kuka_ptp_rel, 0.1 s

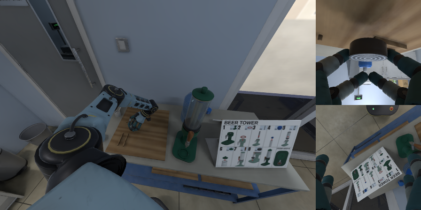R joints -13 147 51 88 -32 108 132, 365 -190 613, 0 0 -100, 0 100 0, 112, tips 19 -66 131, 19 66 131, -19 66 131, -19 -66 131. L joints 74 53 -118 65 -94 95 -103, 332 507 77, -66 36 -66, -48 -88 0, 47, tips 19 31 131, 19 -32 131, -19 -8 126, -19 8 125. Torso joints 780. Base. Head 41 42. Camera 117 57 706, 55 49 -68, 66 -75 0

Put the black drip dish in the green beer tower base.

R: PTP_REL {A1 -0.08, A2 0.09, A3 0.01, A4 -0.18, A5 0.00, A6 0.06, A7 -0.07}
L: PTP_REL {A1 0.83, A2 1.13, A3 -0.55, A4 7.52, A5 -1.70, A6 -0.31, A7 3.33}
L: GRIP(32.1)
